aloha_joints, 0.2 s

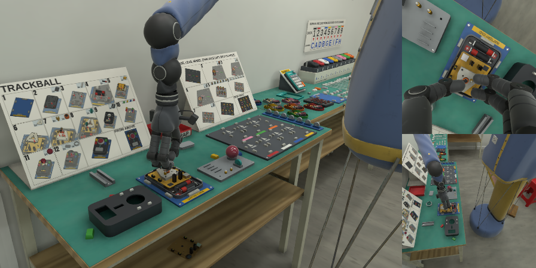R joints 92 17 -113 112 -67 -6 86, 604 32 52, -1 2 -100, -13 99 2, 12, tips 0 -19 159, 15 17 161, -15 15 160. Torso joints 749. Camera 165 733 483, 40 -83 -38, -90 -44 3
[1.612, 0.298, -1.977, 1.962, -1.175, -0.105, 1.500, 0.08, 0.000, -0.019, 0.159, 0.015, 0.017, 0.161, -0.015, 0.015, 0.160, 0.749]

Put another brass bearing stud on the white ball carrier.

[1.633, 0.349, -1.993, 2.079, -1.186, -0.131, 1.523, 0.08, 0.000, -0.019, 0.159, 0.015, 0.017, 0.161, -0.015, 0.017, 0.160, 0.743]
